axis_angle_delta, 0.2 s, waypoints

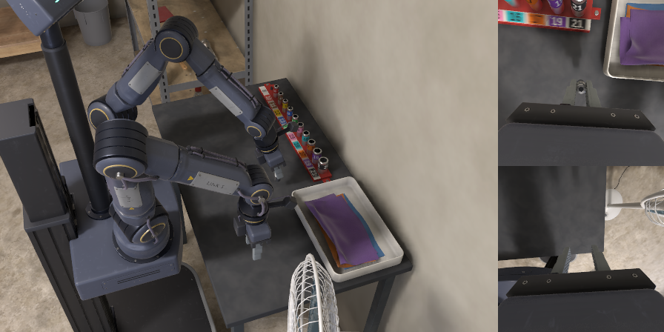R 309 -324 169, 0 0 -100, -1 -100 0, 40. L 495 -19 77, 27 0 -96, 0 -100 0, 17. Base. Camera 44 -1061 1225, 23 67 -70, 94 -33 0

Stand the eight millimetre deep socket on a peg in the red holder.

right position: 0.0 0.0 0.0
left position: 0.3 0.9 2.5; gripper: 0.8
base: 0.0 0.0 0.0
